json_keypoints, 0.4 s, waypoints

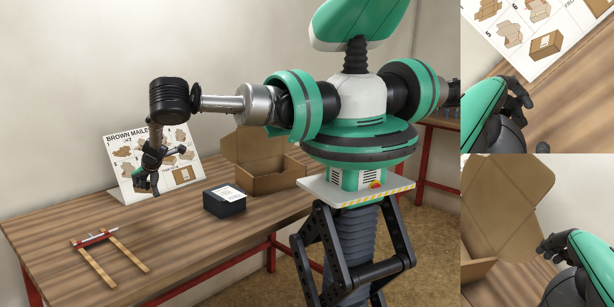R 494 -256 1046, 33 27 -90, 70 57 43, 86, tips 15 -4 124, 21 98 125, 4 97 125, -13 98 122, -28 99 105. L 412 497 955, -1 1 -100, -98 -17 1, 30, tips 16 -16 107, 16 -78 107, 6 -44 74, -10 -41 65, -21 -39 59. Base. Camera -859 766 1559, 86 -39 -34, -42 -91 -3
{"right": {"points": [454.1, -288.3, 1154.7, 457.1, -286.6, 1023.4, 531.4, -225.6, 1069.1], "thumb": [15.0, -4.1, 124.3], "index": [20.9, 97.7, 125.1], "middle": [4.5, 97.1, 125.2], "ring": [-12.6, 98.3, 122.0], "little": [-27.6, 98.5, 105.4]}, "left": {"points": [413.4, 495.8, 1075.3, 387.6, 492.2, 955.5, 436.6, 500.8, 955.1], "thumb": [16.1, -16.1, 106.8], "index": [15.9, -78.3, 107.1], "middle": [6.3, -43.5, 74.3], "ring": [-9.8, -40.7, 65.5], "little": [-21.2, -38.9, 59.3]}, "base": [0.0, 0.0, 0.000]}

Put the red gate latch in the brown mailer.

{"right": {"points": [454.0, -288.3, 1154.8, 457.0, -286.6, 1023.6, 531.3, -225.6, 1069.2], "thumb": [15.4, -3.1, 124.2], "index": [20.8, 97.8, 125.1], "middle": [4.5, 96.9, 125.1], "ring": [-12.6, 98.5, 122.0], "little": [-27.7, 97.8, 105.6]}, "left": {"points": [380.0, 649.5, 1071.0, 355.0, 643.5, 951.2, 403.0, 655.9, 950.9], "thumb": [16.3, -16.2, 106.4], "index": [15.7, -78.3, 107.1], "middle": [6.3, -43.5, 74.4], "ring": [-9.8, -40.7, 65.0], "little": [-21.0, -39.0, 59.4]}}
